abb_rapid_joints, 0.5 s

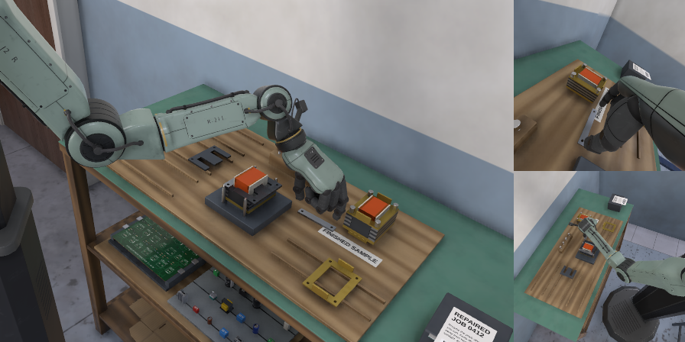R joints 77 23 77 -29 -75 64, 143 -646 64, 10 -10 -99, -73 -68 0, 51, tips 19 8 149, 19 104 150, 8 52 90, -13 48 80. Torso joints 752. Base. Camera -632 -324 744, 79 -18 -59, -16 -98 9
MoveAbsJ [77.4,23.1,76.7,-28.5,-74.6,63.6], vmax, fine, tool0;
g_MoveTo 51.0;
Set_thumb [19.3,8.0,148.8];
Set_index [19.3,104.1,150.3];
Set_middle [8.0,52.2,89.7];
Set_ring [-13.5,48.3,79.9];
Set_torso [752.4];
Set_base [0.0,0.0,0.0];

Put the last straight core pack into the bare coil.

MoveAbsJ [77.7,23.3,72.2,-28.7,-71.1,65.4], vmax, fine, tool0;
g_MoveTo 51.1;
Set_thumb [18.9,8.3,148.8];
Set_index [19.7,104.1,150.2];
Set_middle [8.0,52.4,90.4];
Set_ring [-13.5,48.3,80.6];
